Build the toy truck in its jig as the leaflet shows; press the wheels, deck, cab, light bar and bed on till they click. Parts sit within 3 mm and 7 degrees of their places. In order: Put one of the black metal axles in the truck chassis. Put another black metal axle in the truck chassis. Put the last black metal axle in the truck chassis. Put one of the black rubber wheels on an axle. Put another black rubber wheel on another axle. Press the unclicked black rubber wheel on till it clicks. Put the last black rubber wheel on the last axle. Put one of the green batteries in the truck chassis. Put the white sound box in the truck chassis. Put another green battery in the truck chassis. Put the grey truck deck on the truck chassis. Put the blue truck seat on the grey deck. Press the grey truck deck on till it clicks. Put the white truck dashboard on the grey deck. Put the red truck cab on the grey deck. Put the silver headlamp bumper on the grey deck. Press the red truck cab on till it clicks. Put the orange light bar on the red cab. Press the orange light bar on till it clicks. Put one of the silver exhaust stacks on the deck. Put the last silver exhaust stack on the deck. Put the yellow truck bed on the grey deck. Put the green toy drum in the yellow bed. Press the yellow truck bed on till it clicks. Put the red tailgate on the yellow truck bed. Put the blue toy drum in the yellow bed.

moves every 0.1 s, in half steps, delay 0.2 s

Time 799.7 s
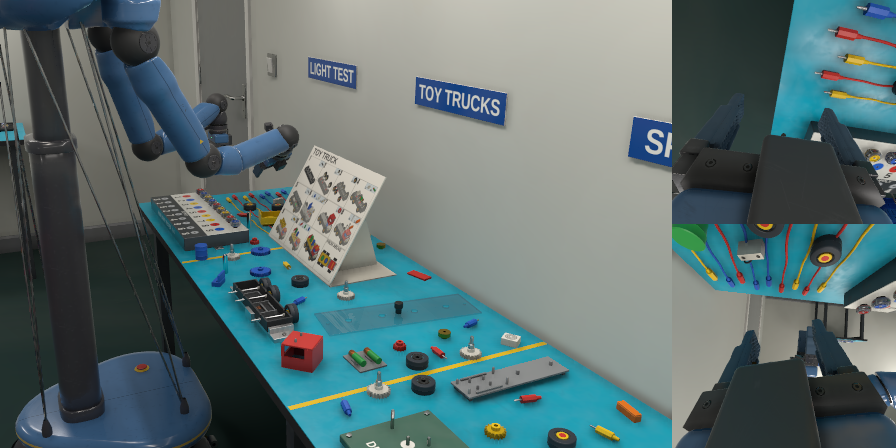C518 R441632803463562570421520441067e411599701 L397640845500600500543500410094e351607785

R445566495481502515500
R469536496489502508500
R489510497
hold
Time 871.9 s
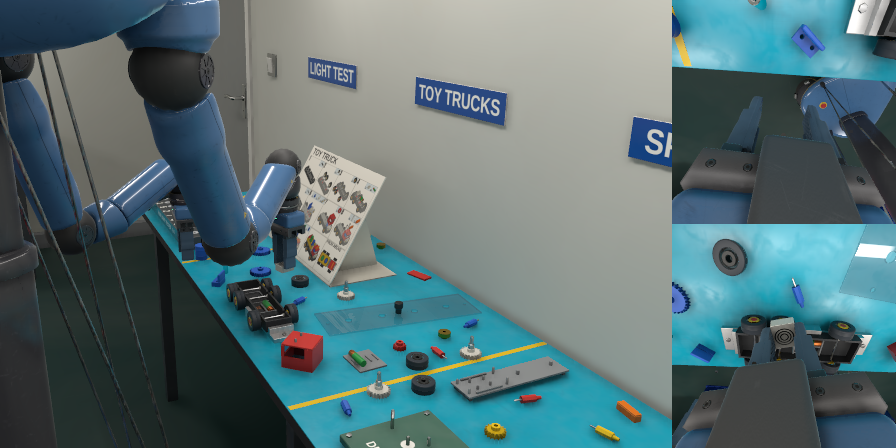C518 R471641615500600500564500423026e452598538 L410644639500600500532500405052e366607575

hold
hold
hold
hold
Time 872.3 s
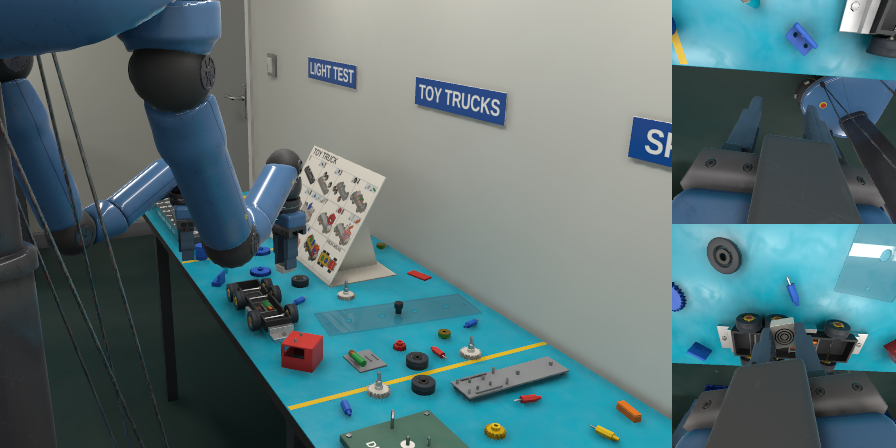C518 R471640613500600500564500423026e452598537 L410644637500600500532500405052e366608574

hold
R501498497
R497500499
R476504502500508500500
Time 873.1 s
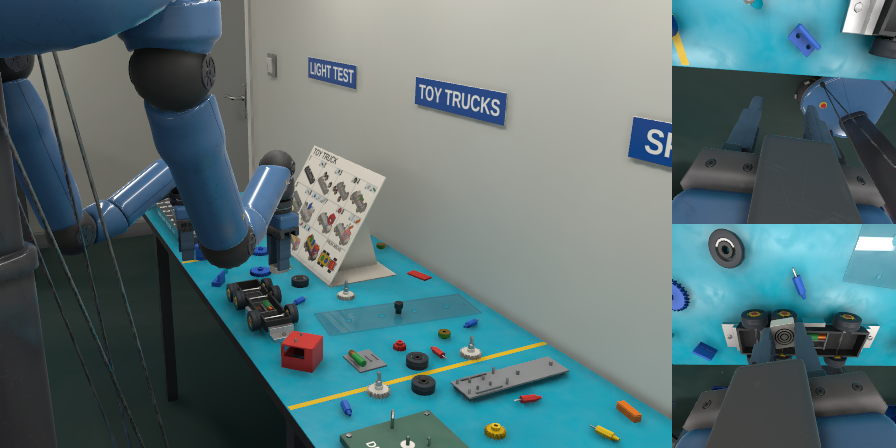C518 R466642614500600500558500419026e450599537 L410644638500600500532500405052e366608574

R463536495500520500500
R482524496500512500500
hold
R500500500
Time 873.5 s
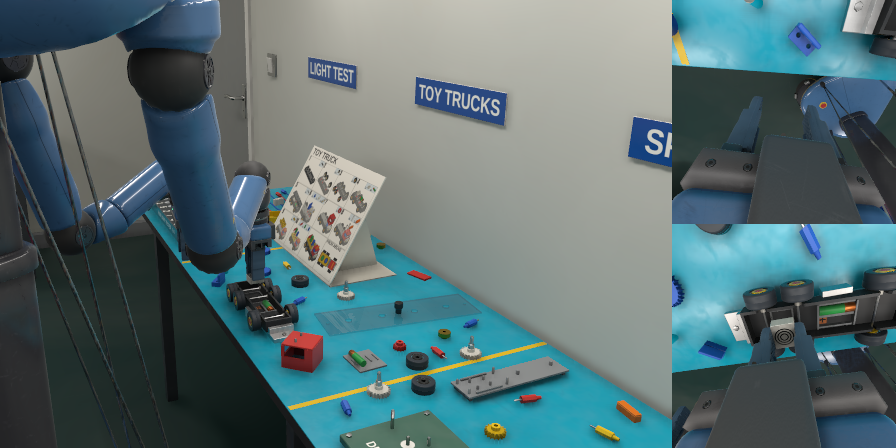C518 R453649613500600500541500409026e445601534 L410644638500600500532500405052e366607574

hold
R500500500
R500510500
R501524502
R500526500
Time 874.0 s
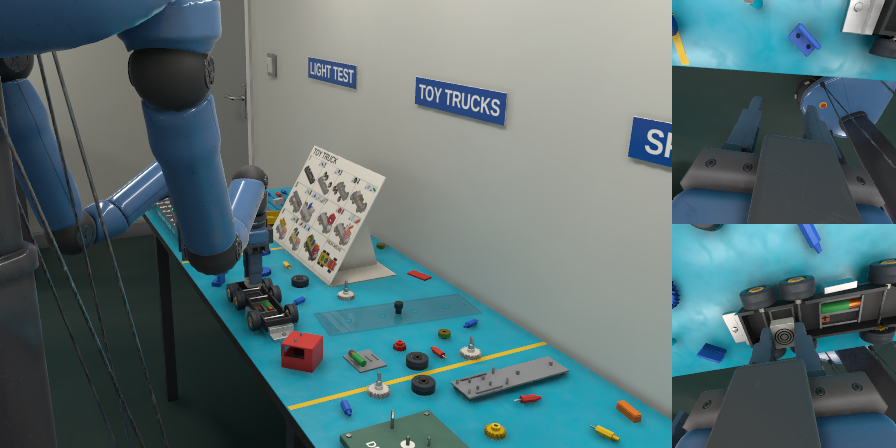C518 R453650613500600500541500409026e445601534 L410644638500600500532500405052e366607574

R500518500
R498516501
R498514501
R500510500
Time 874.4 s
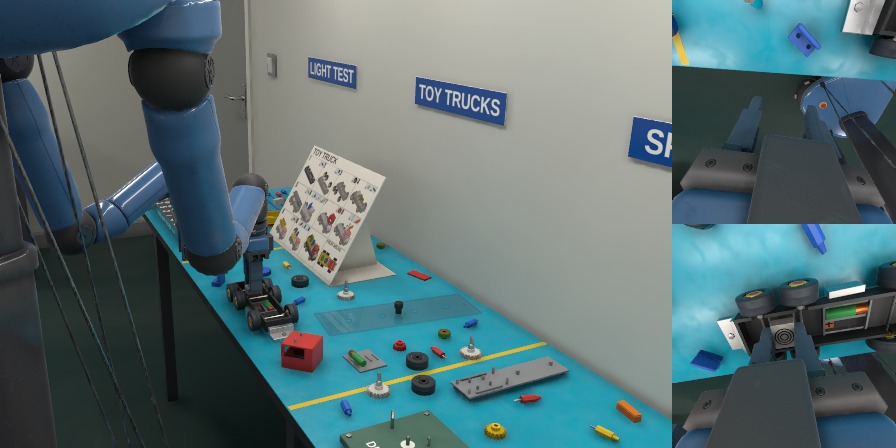C518 R453655613500600500541500409026e445601534 L410644638500600500532500405052e366607574

hold
hold
hold
R499498498499500498510
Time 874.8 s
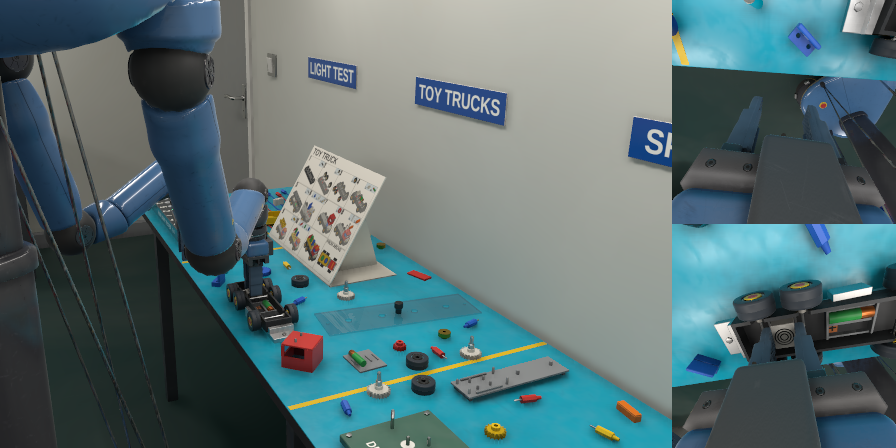C518 R453657614500600500541500409026e445601534 L410644638500600500532500405052e366607574

R499498498499500498507
hold
hold
R500492500
R500472500
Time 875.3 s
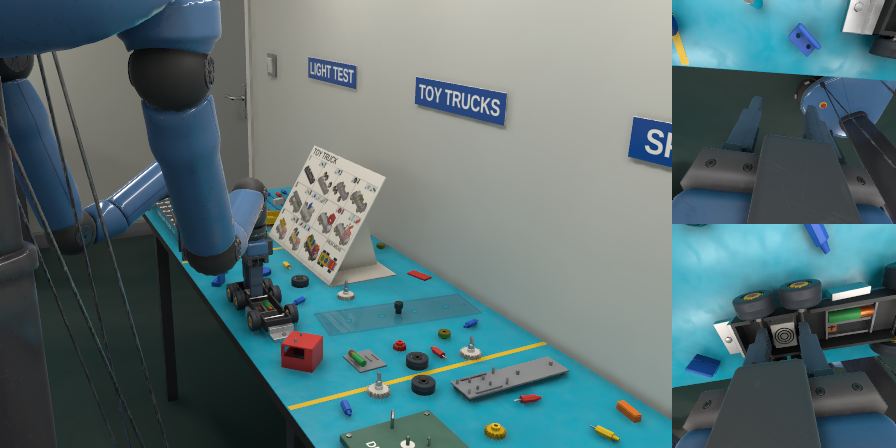C518 R453657613501600500541499409036e445601534 L410644638500600500532500405052e366607574

R506454494502502499500
R523450479504506495500
R545458460505510493500
R565474447505508493500
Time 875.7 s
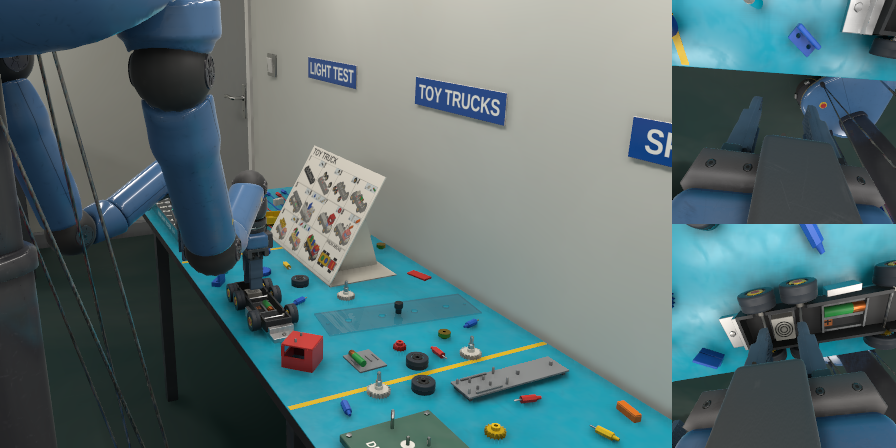C518 R454650612502600501540500408033e445602532 L410644638500600500532500405052e366607574

R577486441502502492539
R581494439498494492500
R581496439496490493500
R579494435495490491500
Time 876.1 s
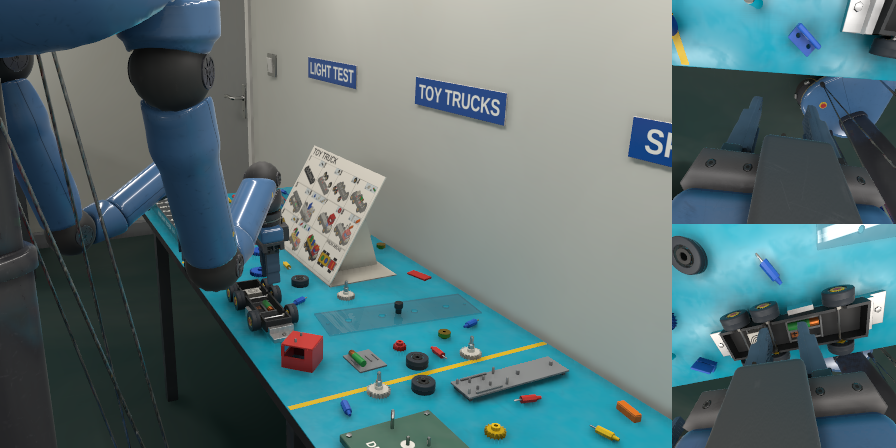C518 R466645602507600504536502407033e447605524 L410644638500600500532500405052e366608574

R574494431495490491500
R570494426494490492500
R566494424493492495500
R562500421493494499500
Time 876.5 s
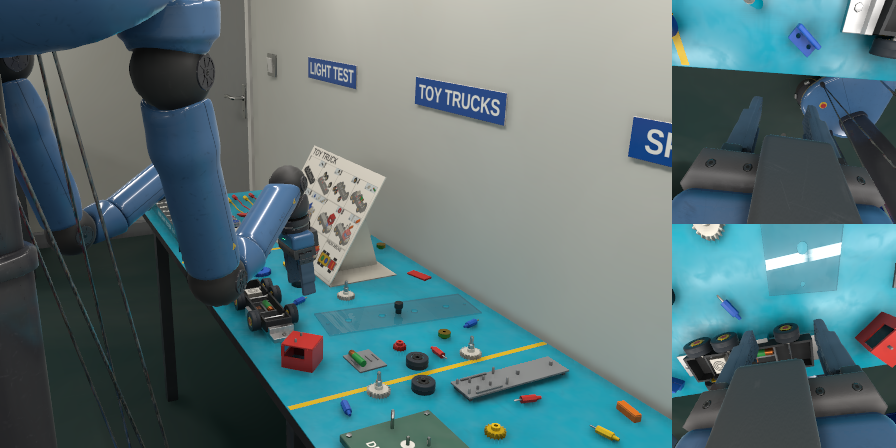C518 R484643588512599502543497410072e449608515 L410644638500600500532500405052e366607574

R559510419495496503500
R554518419498500508500
R550522419498502510500
R546522416499502512500
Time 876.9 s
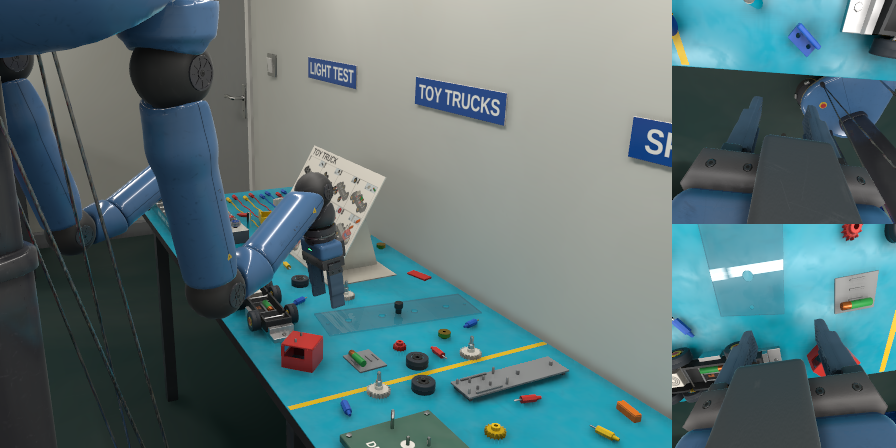C518 R498644570513599499548493412072e450610507 L410644638500600500532500405052e366607574

R537522417501502511500
R529520423503502510500
R521514441502502508500
R509506470
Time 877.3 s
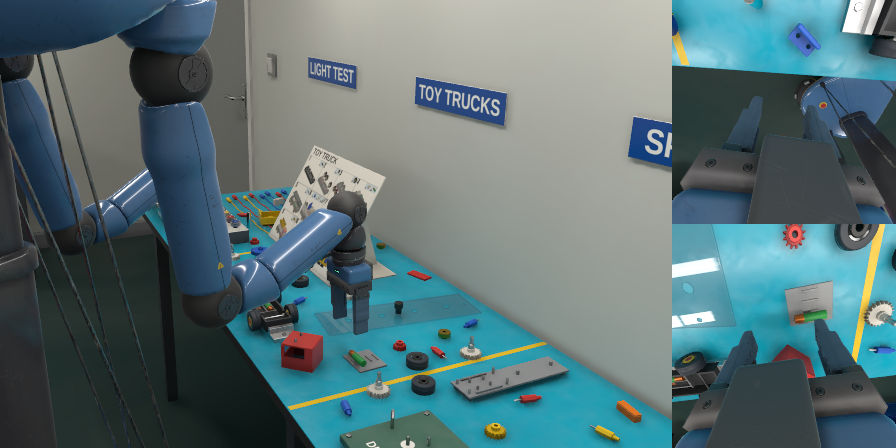C518 R508649552504600499547497412072e449610500 L410644638500600500532500405052e366607574

hold
hold
hold
hold
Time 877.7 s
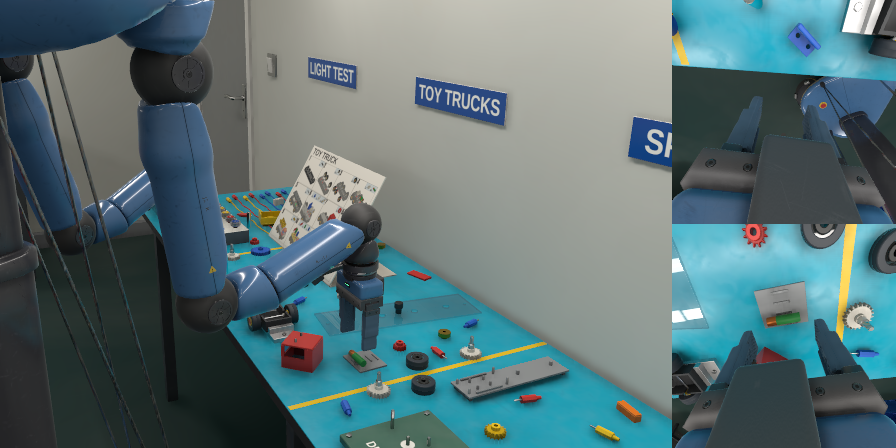C518 R511651544500600500546500411072e448611498 L410644638500600500532500405052e366607574

R502526499500500500490
R503550501
R501546502
R498530501
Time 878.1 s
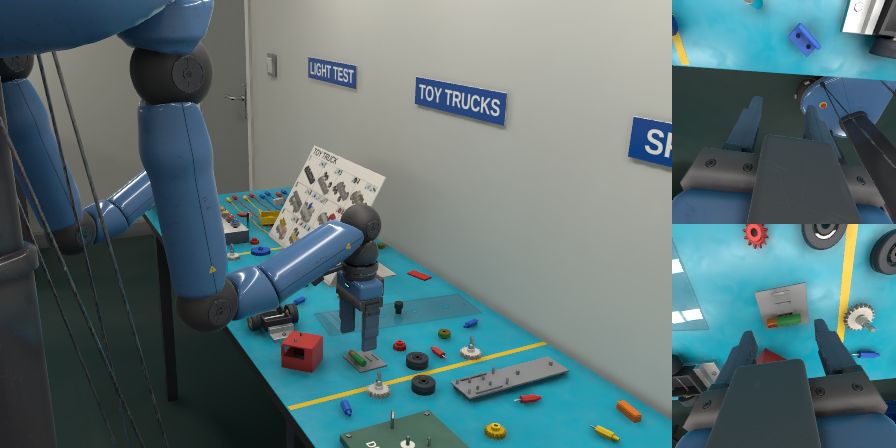C518 R511653544500600500546500411072e448611498 L410644638500600500532500405052e366607574

R498518501
R500508500
hold
hold
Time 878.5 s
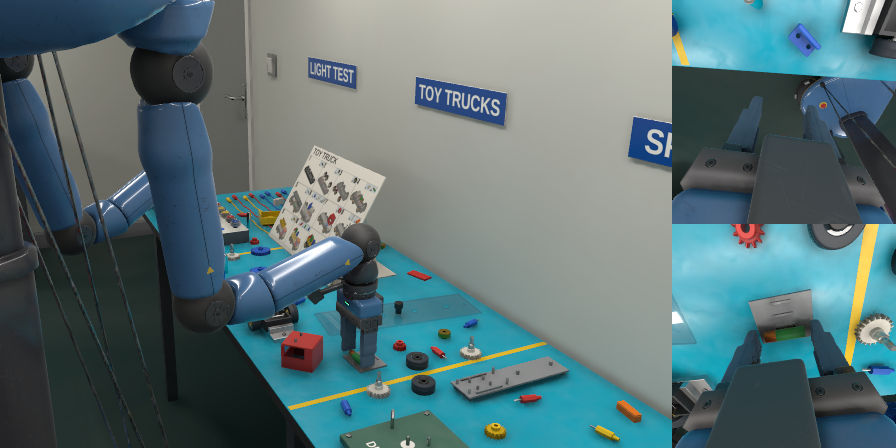C518 R511661544500600500546500411062e447611497 L410644638500600500532500405052e366607574

R500500500500500500460
R500500500500500500460
R500500500500500500460
R500500500500500500460
R500498500500500500490
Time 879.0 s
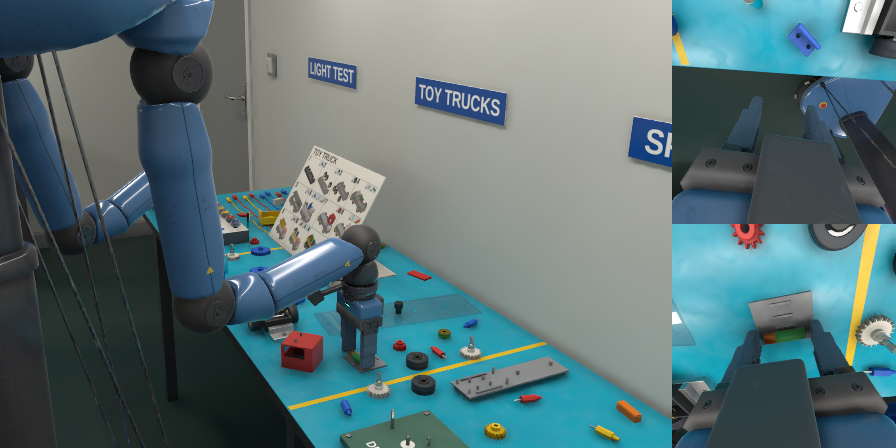C518 R511661544500600500546500411057e447611497 L410644638500600500532500405052e366607574

R500498500500500500490
R500500500500500500490
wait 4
R499478498
R498454501
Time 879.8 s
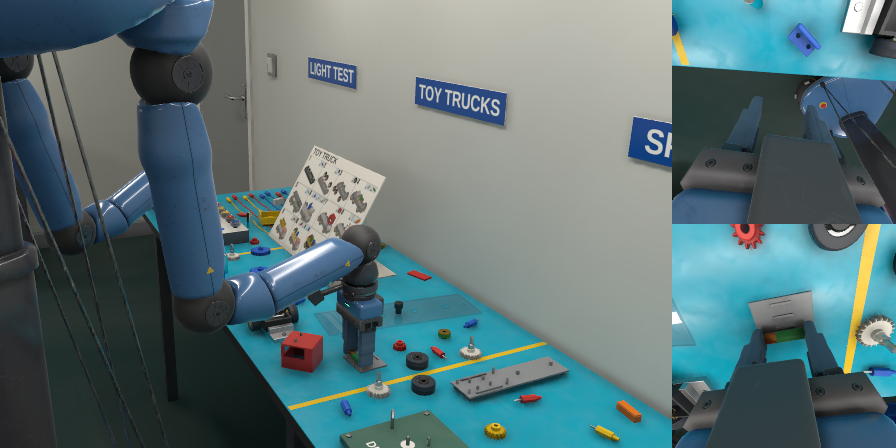C518 R511661544500600500546500411048e447611497 L410644638500600500532500405052e366607574

R492444518503500501500
R483444541504498500500
R469454564507496501500
R457468580510494502500
